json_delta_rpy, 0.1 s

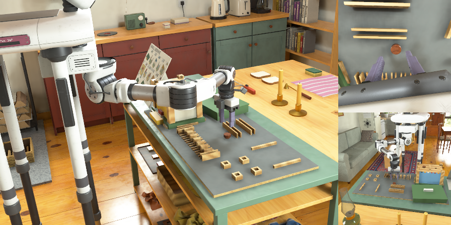R 753 20 88, 0 1 -100, 38 -93 -1, 52. Base. Camera 236 -1453 807, 16 91 -39, 98 -21 -7

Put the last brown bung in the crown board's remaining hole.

{"arm": {"position": {"x": 1.0, "y": -0.4, "z": -7.1}}}
